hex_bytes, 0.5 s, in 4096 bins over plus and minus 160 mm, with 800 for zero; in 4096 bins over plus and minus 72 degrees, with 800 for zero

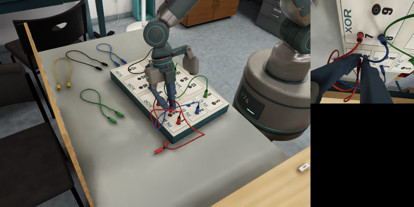R 69 562 570, 22 93 -29, 90 -8 44, 10. Base. Camera 1402, 2 70 72, 100 -3 0

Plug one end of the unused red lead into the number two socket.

8347F3894800800800FFF800800800
